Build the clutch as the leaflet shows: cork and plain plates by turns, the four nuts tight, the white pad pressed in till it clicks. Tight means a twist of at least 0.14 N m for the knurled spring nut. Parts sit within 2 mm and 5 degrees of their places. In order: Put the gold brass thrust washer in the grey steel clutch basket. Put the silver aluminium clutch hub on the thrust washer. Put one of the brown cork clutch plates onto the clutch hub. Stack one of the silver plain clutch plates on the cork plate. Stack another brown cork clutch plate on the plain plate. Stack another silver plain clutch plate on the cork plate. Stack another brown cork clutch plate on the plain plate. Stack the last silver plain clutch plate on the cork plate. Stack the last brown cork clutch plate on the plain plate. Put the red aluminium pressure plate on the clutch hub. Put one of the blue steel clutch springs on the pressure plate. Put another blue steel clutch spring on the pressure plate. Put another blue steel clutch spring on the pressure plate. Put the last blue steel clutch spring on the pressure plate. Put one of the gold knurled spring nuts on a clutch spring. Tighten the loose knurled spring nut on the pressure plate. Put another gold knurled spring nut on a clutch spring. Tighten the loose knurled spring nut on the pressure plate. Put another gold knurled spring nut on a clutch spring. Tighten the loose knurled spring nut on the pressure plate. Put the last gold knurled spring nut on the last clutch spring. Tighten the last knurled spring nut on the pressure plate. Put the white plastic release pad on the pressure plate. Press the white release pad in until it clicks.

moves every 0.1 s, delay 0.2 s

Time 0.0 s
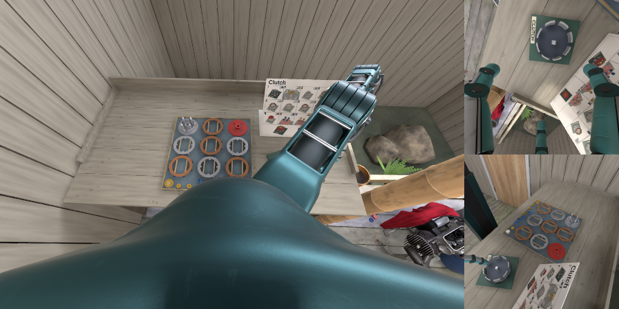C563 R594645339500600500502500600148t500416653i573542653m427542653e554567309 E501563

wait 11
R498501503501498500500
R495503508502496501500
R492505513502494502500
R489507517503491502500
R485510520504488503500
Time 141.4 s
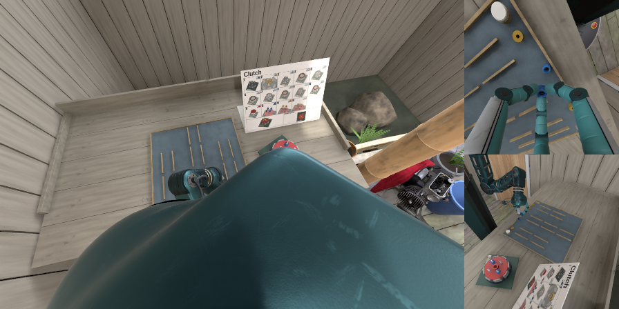C563 R480671297500600500423500436014t500486652i513508652m487508652e491644233 E447563

R547495524500502499500
R547495525
R547496525500501499500
R547496525500502499500
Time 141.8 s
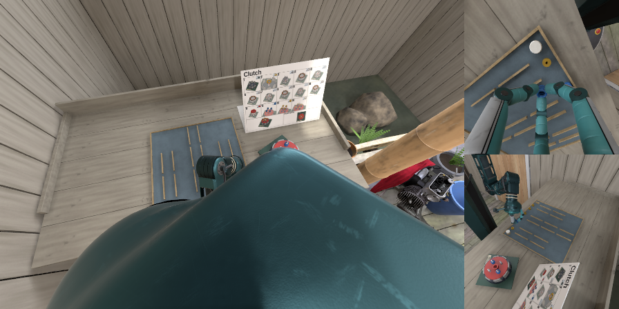C563 R499668307499600500422499438014t500486652i513508652m487508652e488644238 E447563

R547495524
R546494524501501499500
R546491524501502499500
R545488524
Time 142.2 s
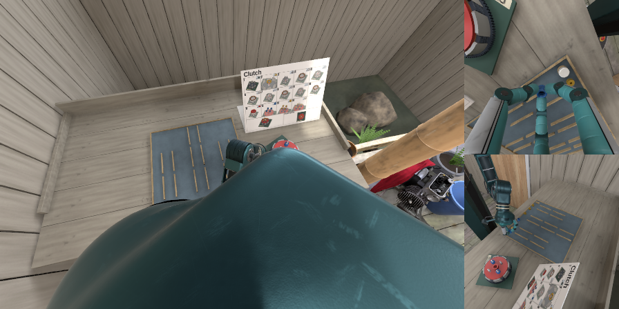C563 R520666318500600499420499440014t500486652i513508652m487508652e491643251 E447563

R545490524500501500500
R546494525500501500500
R547497524501502499500
R546499524501502499500
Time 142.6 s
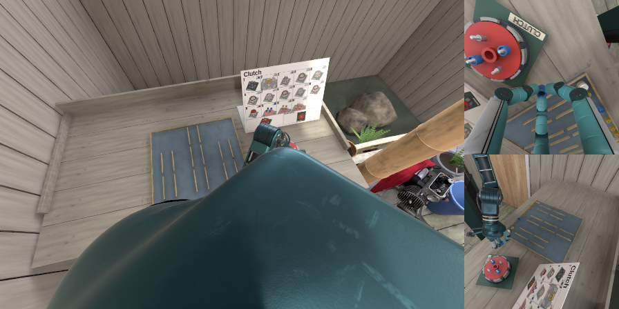C563 R540662328499600499419499441014t500486652i513508652m487508652e500639266 E447563

R544499524
R542499522501501499500
R533500517
R522500512500501499500
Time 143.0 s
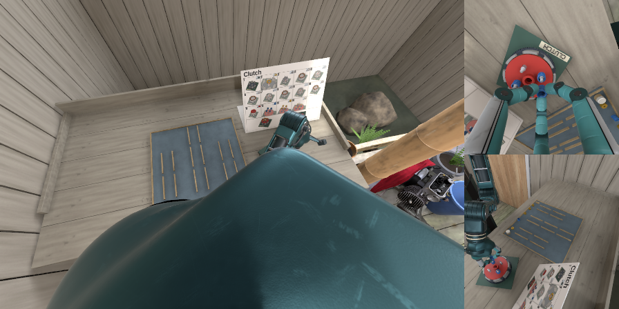C563 R560662339499600499418499443014t500486652i513508652m487508652e511632277 E447563

R510500506
hold
hold
hold
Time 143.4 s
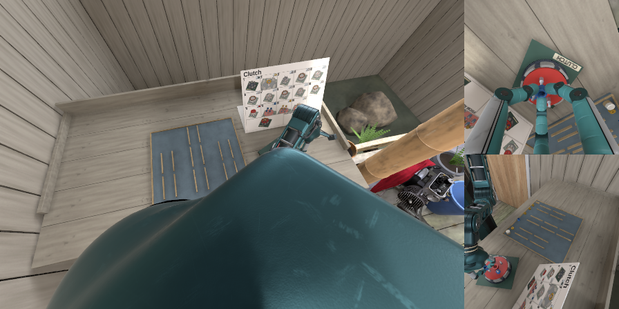C563 R568662343500600499417499444014t500486652i513508652m487508652e518626282 E447563

R501505500501500500500
R502511501
R501514500
R500513500
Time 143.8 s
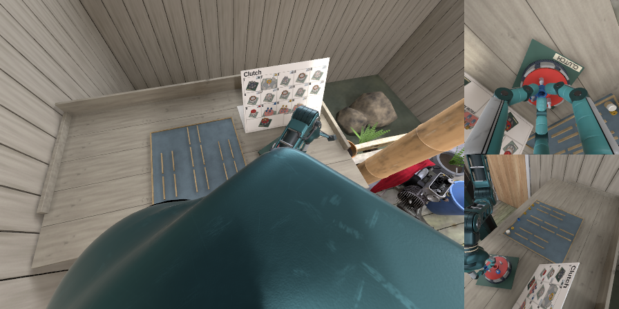C563 R568663343500600500417500444014t500486652i513508652m487508652e518627282 E447563

R500512499
R500510500
R500506500
R500502500
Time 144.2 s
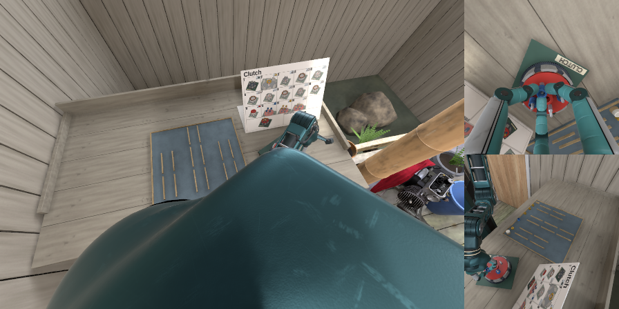C563 R568669343500600500417500444014t500486652i513508652m487508652e517627281 E447563

hold
hold
Rt500505498i493495496m507496497
Rt500502499i497498498m503498498
Rt500499500i501500500m500500499
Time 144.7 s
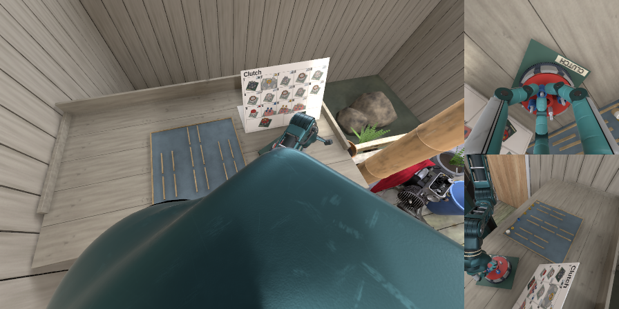C563 R568670343500600500417500444014t500486652i513508652m487508652e517628280 E447563

Rm499500500
Rt500499500i501501500m499501500
Rt500498500i502501500m498501500
Rt500497500i503502500m497502500
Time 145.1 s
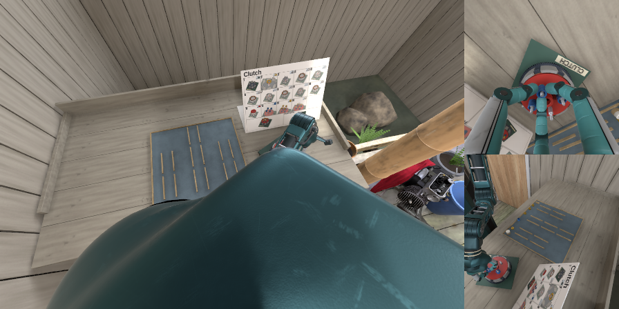C563 R568670343500600500417500444016t500484652i514508652m485508652e517628280 E447563

Rt500494500i505503500m495503500
Rt500494500
hold
hold
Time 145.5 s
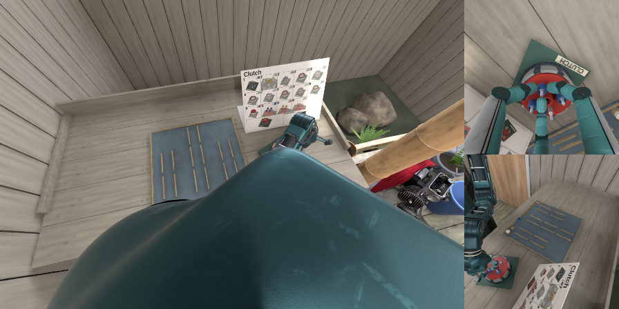C563 R568670343500600500417500444024t500481652i518510652m482510652e517628280 E447563

R499493500
R498482499
R494478496
R487482492
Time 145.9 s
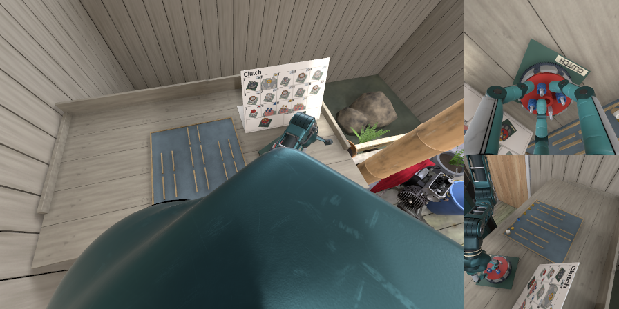C563 R568669343500600500417500444030t500477652i520512652m480512652e517628280 E447563

R475491485
R463500478499501500500
R456505474
R453505472
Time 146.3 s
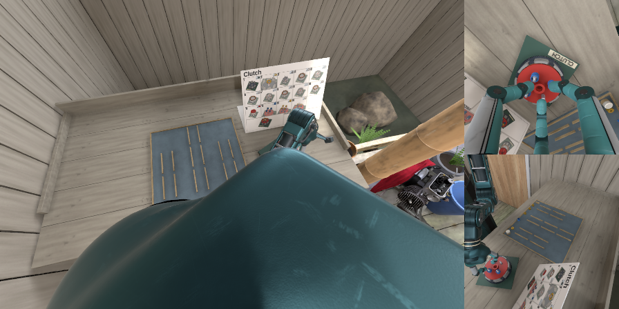C563 R562662339500600501417501444030t500476652i520512652m480512652e514630278 E447563

R452505471
R453506471
R453508472500501501500
R453509472
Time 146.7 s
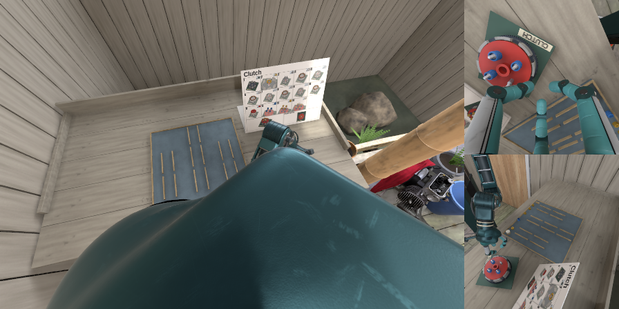C563 R543663327501600500417501444030t500476652i520512652m480512652e502639266 E447563

R453509472
R453508472
R453507472499501501500
R453507472
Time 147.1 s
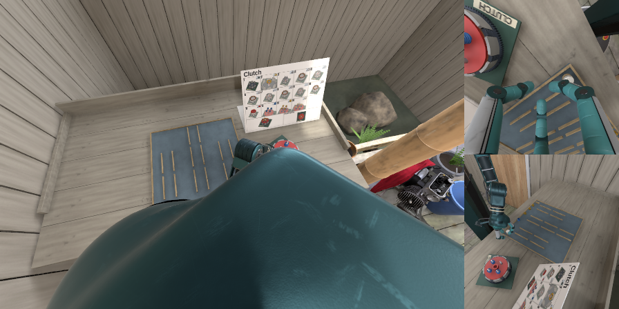C563 R522667315501600501416501445030t500476652i520512652m480512652e491643251 E447563

R452507472
R452507472
R456508474
R461510476499501501500
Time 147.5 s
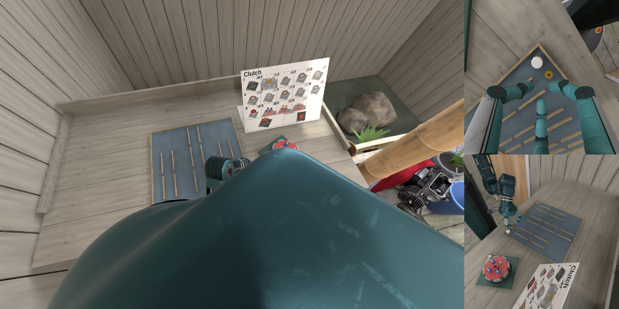C563 R502670303501600501416501446030t500476652i520512652m480512652e488644235 E447563

R471513483
R483516491
R492514496
hold
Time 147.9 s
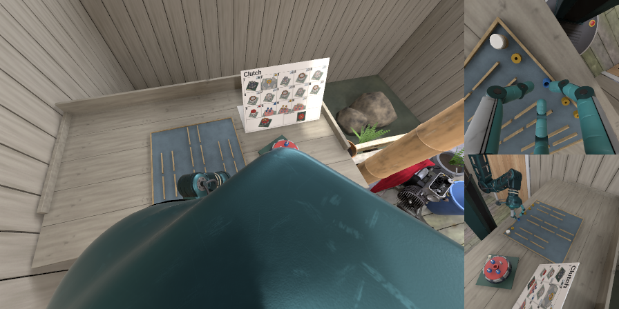C563 R485674293501600500415501447030t500476652i520512652m480512652e493643228 E447563

hold
R500500500
hold
R500502500
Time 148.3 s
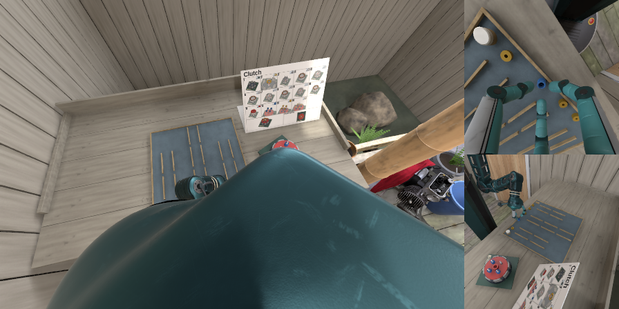C563 R483677292500600500415500447030t500476652i520512652m480512652e494643226 E447563

R500509501
R500515501
R500517500
R500515499
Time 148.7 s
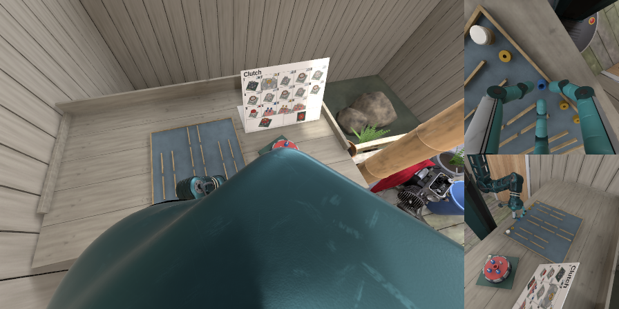C563 R483680292500600500415500447030t500476652i520512652m480512652e494643226 E447563

R500508499
R500502500
hold
hold
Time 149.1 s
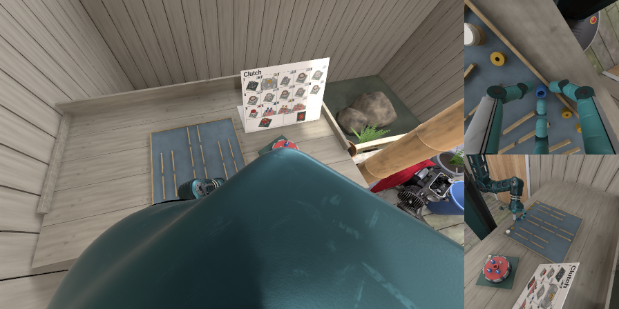C563 R483685292500600500415500447030t500476652i520512652m480512652e495643224 E447563

Rt500502500i498499500m502499500
Rt500504500i497498500m503498500
hold
Rt500504500i496498500m503498500
Rt500504500m503498500
Rt500504500i496498500m503498500
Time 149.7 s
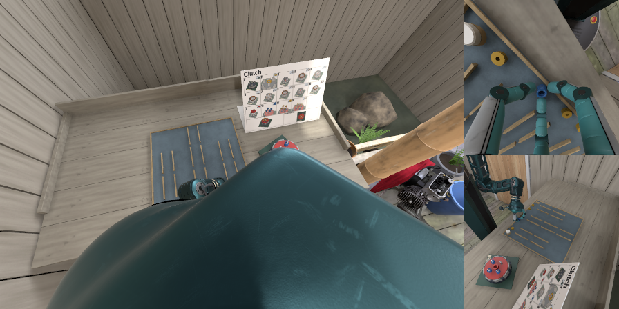C563 R483685292500600500415500447024t500480652i517510652m482510652e495643224 E447563

Rt500504500i496498500m504498500
Rt500504500i496498500
Rt500500499i499500500m501500500
Rt500503498i495497497m504498497
Rt500506497i492495495m508495495
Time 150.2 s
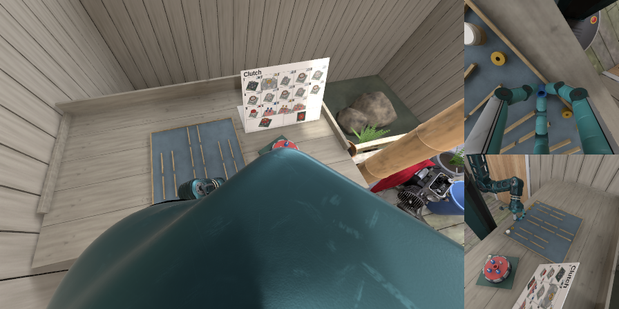C563 R483685292500600500415500447016t500485653i514508653m485508653e495643224 E447563

hold
R500498500m507496497
R500489500m506496497
R500479500500501500500
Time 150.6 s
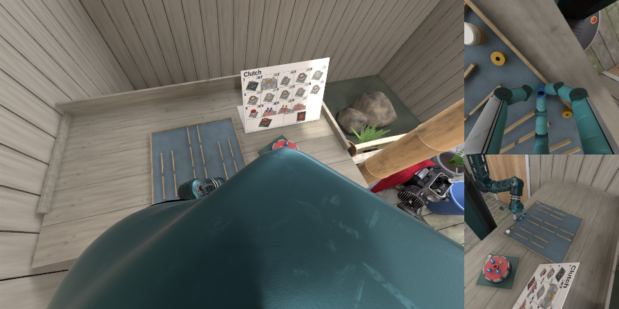C563 R483685292500600500415500447014t500485652i513507652m486508651e495643224 E447563

R503472500500502500500
R508470501500503500500
R519477502500504500500
R531485503500505500500
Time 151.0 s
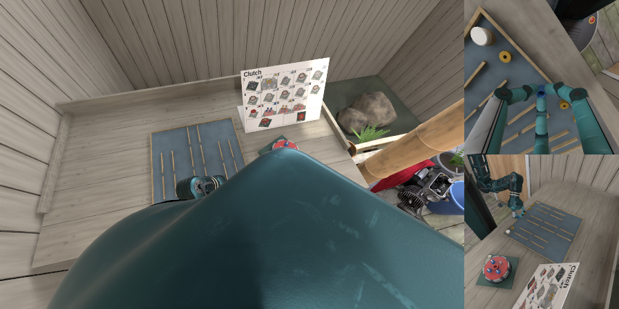C563 R484677292500600500415500448014t500485652i513507652m486508651e493643226 E447563

R542489504500506500500
R548491504500507499500
R549492504500508499500
R549492505500508499500
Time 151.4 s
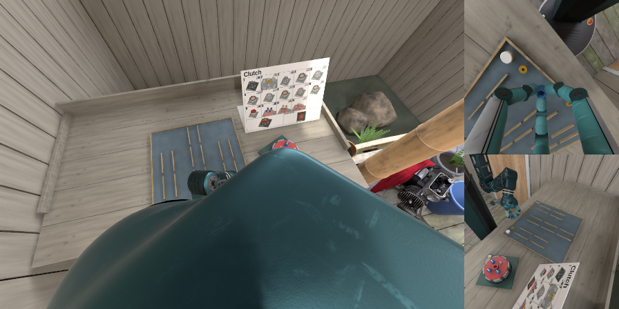C563 R496669293499600500411499454014t500485652i513507652m486508651e490643228 E447563

R550492505500507499500
R550492505500507499500
R550492505500507499500
R549492505500507499500
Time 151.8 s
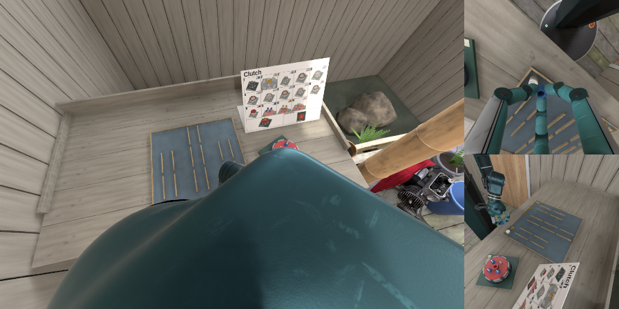C563 R518665295499600500406499465014t500485652i513507652m486508651e487644236 E447563

R547493504500507499500
R543493504500506499500
R533494503500505499500
R522496502500503499500
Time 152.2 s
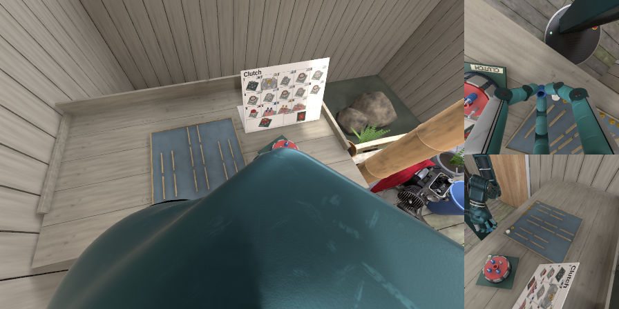C563 R539662297499600500403499475014t500485652i513507652m486508651e493644248 E447563

R511498501500502499500
Ri494496497m506495497
Ri494496497m506495497
Ri494495497m505495497
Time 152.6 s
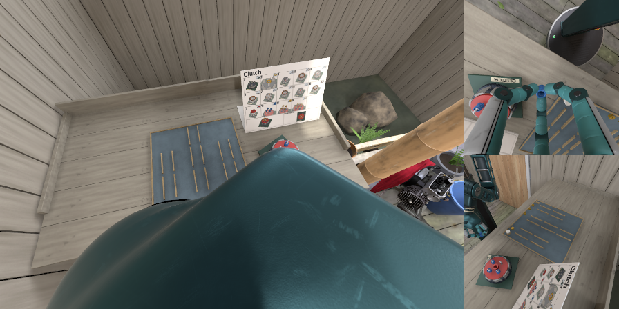C563 R549660297499600500402499480014t500485652i513507652m486508651e499642253 E447563

Ri494495497m505495497 B500500501
Rt500506497i494495497m505495497 B500500511
Ri494495496m505495497 B500500529
R499500500i494495496m505495497 B500500547
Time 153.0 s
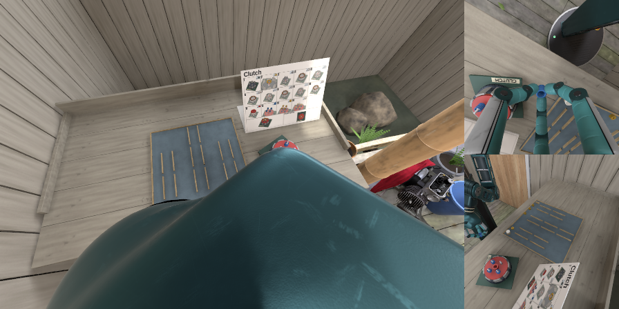C563 R550660298500600500402500480014t500485652i513508652m486508652e499642253 E447563

Ri494495496m505495497 B500500557
Ri494495497m505495497 B501500560
Ri494495497m505495497 B501500556
R500500501i494495497m505495497 B500500545
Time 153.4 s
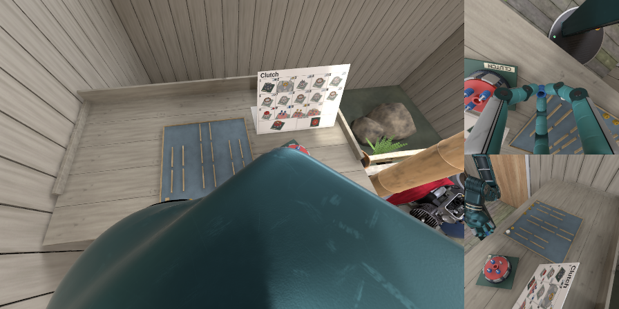C563 R549660298500600500402500480014t500485652i513507652m486508652e499642253 E447563

Ri494495497m505495498 B500500529
Ri494495497m505495498
R501500499i494495497m505495497 B500500501
Ri494495497m506495497 B500500500
